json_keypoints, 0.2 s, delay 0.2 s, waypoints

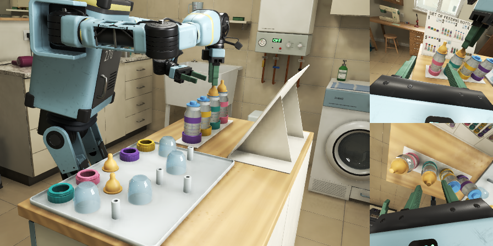R 498 -69 192, 1 -1 -100, 25 -97 1, 50. L 437 117 162, 89 -42 -18, -43 -90 -1, 74. Base. Camera 509 -1300 416, -8 95 -31, 99 10 5
{"right": {"points": [497.5, -68.0, 311.8, 489.8, -35.0, 191.6, 507.0, -102.4, 192.1]}, "left": {"points": [330.0, 167.5, 183.1, 416.5, 74.5, 161.3, 456.9, 159.3, 161.8]}, "base": [0.0, 0.0, 0.000]}

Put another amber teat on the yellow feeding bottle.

{"right": {"points": [458.6, -134.0, 324.5, 448.9, -100.3, 204.2, 466.7, -170.6, 204.9]}, "left": {"points": [330.1, 167.5, 182.7, 416.5, 74.2, 161.5, 456.9, 159.1, 161.2]}, "base": [0.1, 0.2, 0.000]}
